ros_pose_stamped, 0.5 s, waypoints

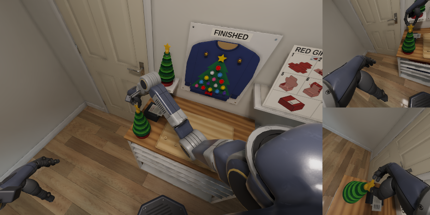R 601 -80 311, 0 -1 -100, 89 46 -1, 24, tips 15 27 124, 24 67 126, 7 66 125, -10 41 65, -22 39 58. L 332 272 366, 0 -26 -97, -100 0 0, 96, tips 15 12 123, 21 -106 124, 4 -106 125, -13 -107 122, -28 -104 102. Base. Head -22 50. Camera 104 -27 855, 60 -24 -77, -37 -93 0
right_pose: {position: {x: 0.6011, y: -0.0803, z: 0.3110}, orientation: {x: 0.520, y: 0.854, z: -0.004, w: 0.002}}
right_gripper: {position: 0.0243}
right_thumb: {thumb_x: 0.0153, thumb_y: 0.0268, thumb_z: 0.1244}
right_index: {index_x: 0.0239, index_y: 0.0665, index_z: 0.1256}
right_middle: {middle_x: 0.0068, middle_y: 0.0657, middle_z: 0.1252}
right_ring: {ring_x: -0.0101, ring_y: 0.0406, ring_z: 0.0653}
right_little: {little_x: -0.0218, little_y: 0.0393, little_z: 0.0584}
left_pose: {position: {x: 0.3318, y: 0.2720, z: 0.3657}, orientation: {x: 0.700, y: -0.702, z: 0.091, w: 0.093}}
left_gripper: {position: 0.0960}
left_thumb: {thumb_x: 0.0151, thumb_y: 0.0120, thumb_z: 0.1231}
left_index: {index_x: 0.0211, index_y: -0.1057, index_z: 0.1242}
left_middle: {middle_x: 0.0040, middle_y: -0.1062, middle_z: 0.1253}
left_ring: {ring_x: -0.0125, ring_y: -0.1069, ring_z: 0.1215}
left_little: {little_x: -0.0281, little_y: -0.1044, little_z: 0.1022}
base: {forward: 0.0000, left: 0.0000, turn_left: 0.000}
head: {pan: -0.384, tilt: 0.872}

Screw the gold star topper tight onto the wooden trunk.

right_pose: {position: {x: 0.6016, y: -0.0814, z: 0.3105}, orientation: {x: 0.034, y: 0.999, z: -0.001, w: -0.004}}
right_gripper: {position: 0.0247}
right_thumb: {thumb_x: 0.0154, thumb_y: 0.0269, thumb_z: 0.1244}
right_index: {index_x: 0.0239, index_y: 0.0666, index_z: 0.1256}
right_middle: {middle_x: 0.0068, middle_y: 0.0658, middle_z: 0.1252}
right_ring: {ring_x: -0.0102, ring_y: 0.0406, ring_z: 0.0663}
right_little: {little_x: -0.0209, little_y: 0.0394, little_z: 0.0596}
left_pose: {position: {x: 0.3320, y: 0.2714, z: 0.3658}, orientation: {x: 0.700, y: -0.702, z: 0.091, w: 0.093}}
base: {forward: 0.0000, left: 0.0001, turn_left: 0.000}
